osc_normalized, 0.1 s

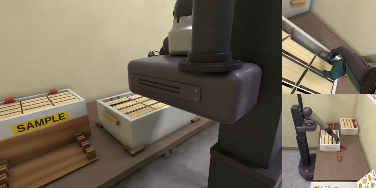R 406 -175 915, -7 0 -100, 100 -1 -7, 43, tips 16 17 124, 24 75 126, 7 75 126, -10 42 56, -22 42 51. Base. Camera -186 383 1145, 75 -59 -31, -63 -78 -5

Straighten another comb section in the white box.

[-0.002, 0.058, 0.026, 0.000, 0.000, 0.000, 0.11, -0.001, 0.009, 0.000, 0.000, 0.000, 0.000, 0.000, 0.000, 0.000, 0.000, -0.013, 0.014, 0.000, 0.000, 0.000, 0.000, 0.000, 0.000]
